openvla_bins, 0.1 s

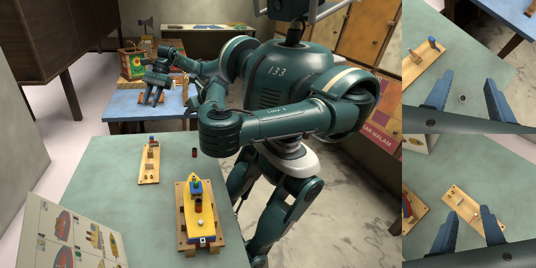R -202 -121 875, -33 95 -1, -86 -30 41, 33. L -35 -87 896, -42 31 85, 81 -29 50, 46. Base. Camera 1441, 2 -84 -54

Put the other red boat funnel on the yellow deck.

128 128 128 128 128 128 76 129 143 140 127 133 131 107 128 128 128
